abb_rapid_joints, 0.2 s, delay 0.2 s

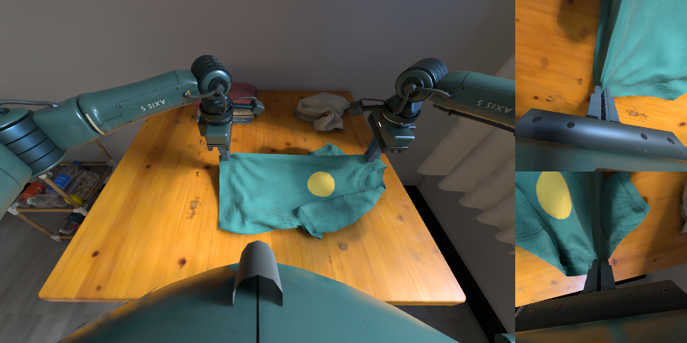R joints 90 55 -95 95 -94 81 -48, 507 -290 823, 10 1 -99, 99 -1 10, 4. L joints 80 24 -80 88 -104 92 -28, 512 83 824, 9 0 -100, -100 0 -9, 4. Torso joints 279. Base. Head 0 48. Camera 108 0 1205, 67 0 -74, 0 -100 0
T_ROB_R: MoveAbsJ [90.4,54.7,-94.8,95.2,-93.7,80.8,-48.3], vmax, fine, tool0;
T_ROB_R: g_MoveTo 3.7;
T_ROB_L: MoveAbsJ [80.1,24.5,-80.4,87.9,-103.7,92.5,-28.2], vmax, fine, tool0;
T_ROB_L: g_MoveTo 3.6;
Set_torso [279.2];
Set_base [0.0,0.0,0.0];
Set_head [0.0,48.0];

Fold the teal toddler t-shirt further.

T_ROB_R: MoveAbsJ [95.5,54.7,-91.2,97.0,-93.9,84.1,-46.7], vmax, fine, tool0;
T_ROB_L: MoveAbsJ [85.8,26.3,-78.0,90.6,-103.6,95.2,-27.9], vmax, fine, tool0;
T_ROB_L: g_MoveTo 3.7;
Set_base [0.1,-0.1,0.0];
